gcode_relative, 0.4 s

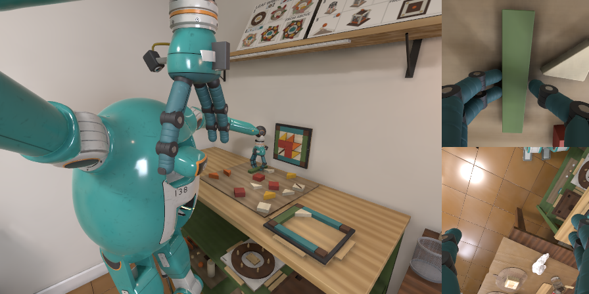R 327 -250 451, 0 0 -100, 0 100 0, 126, tips 0 -75 146, 12 74 147, -12 74 147. L 202 731 28, 0 0 -100, 88 -48 0, 31, tips 0 25 145, 12 -24 147, -12 -23 146. Base. Camera 472 -506 534, -38 88 -28, 92 39 0

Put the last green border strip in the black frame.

T2 G91 G1 X0.0 Y0.0 Z0.0 A0.0 B0.0 C0.0 S10.5
T2 M100 (thumb) 0.0 -8.5 -2.7
T2 M100 (index) 0.0 5.9 -1.8
T2 M100 (middle) 0.0 5.5 -2.0
